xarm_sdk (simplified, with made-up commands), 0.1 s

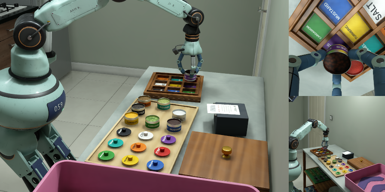R 549 330 889, 1 0 -100, -33 94 0, 47, tips 0 -30 146, 27 16 146, -28 16 146. Base. Camera 764 -1198 1484, -25 87 -42, 96 27 0
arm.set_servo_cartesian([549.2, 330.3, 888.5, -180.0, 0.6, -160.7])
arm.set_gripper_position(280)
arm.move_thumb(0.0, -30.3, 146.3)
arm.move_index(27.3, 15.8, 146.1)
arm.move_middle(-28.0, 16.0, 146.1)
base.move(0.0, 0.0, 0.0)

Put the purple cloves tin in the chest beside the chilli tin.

arm.set_servo_cartesian([549.7, 328.3, 884.5, -180.0, 0.6, -160.7])
arm.set_gripper_position(192)
arm.move_thumb(0.0, -20.1, 142.8)
arm.move_index(14.5, 8.5, 141.1)
arm.move_middle(-15.1, 8.3, 141.5)
